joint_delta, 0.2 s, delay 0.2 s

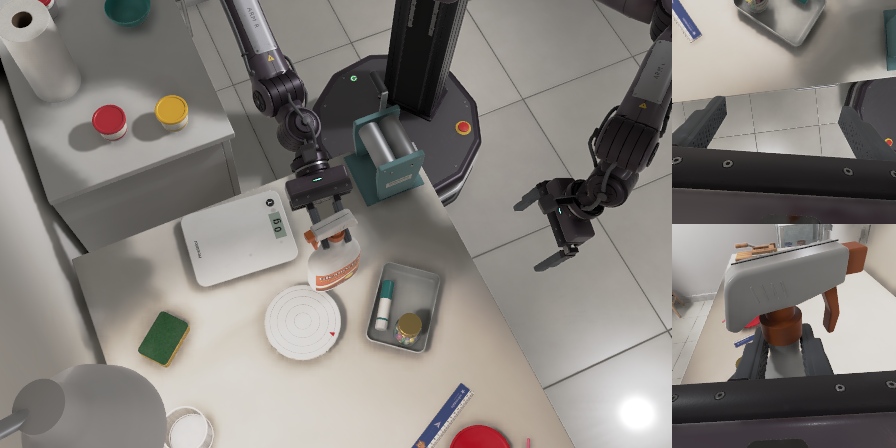R joints 96 14 -116 75 5 -11 106, 708 143 282, 66 71 -25, 73 -68 0, 29. L joints 134 73 -131 83 -74 28 52, 524 448 252, 26 -31 -92, -77 -64 0, 110. Torso joints 686. Camera 1164 353 1532, -35 -16 -92, -46 89 2

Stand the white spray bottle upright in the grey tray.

R481397513415513605483490 L501501500502499499501500
